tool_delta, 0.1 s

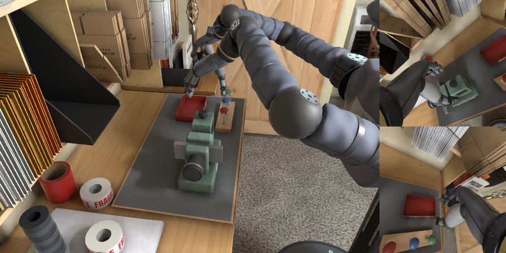R 31 515 1091, 0 100 0, -81 0 59, 43, tips 15 18 125, 24 76 126, 6 76 125, -10 40 66, -22 39 60. L 31 470 807, 0 100 0, 98 0 -20, 83, tips 15 3 124, 21 -95 126, 4 -96 125, -12 -96 122, -28 -97 106. Base. Camera 751, -3 60 80, 100 4 0

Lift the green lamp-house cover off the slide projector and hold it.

R500500500500500500501t500500500i500500500m500500500r500500500l500500500 L499491530500500500494t500495501i500503500m500501500r500502500l501502501 B500500500
